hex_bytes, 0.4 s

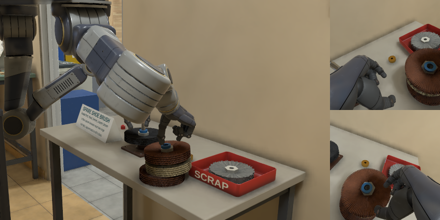R 24 331 1021, -20 94 27, 81 0 59, 28, tips 15 17 124, 15 77 125, 6 44 74, -10 40 66, -21 39 59. L -79 330 1164, 20 94 -28, -81 0 -59, 27, tips 15 -18 124, 15 -76 125, 6 -44 74, -10 -40 66, -22 -39 59. Base. Camera 473, 0 23 97, 100 -2 0

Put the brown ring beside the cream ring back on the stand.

5B18E17BF800800800B498008008008008008008008008008008008008008008009DA73193F7FB7F97E5B79800800800800800800800800800800800800800800800800800800
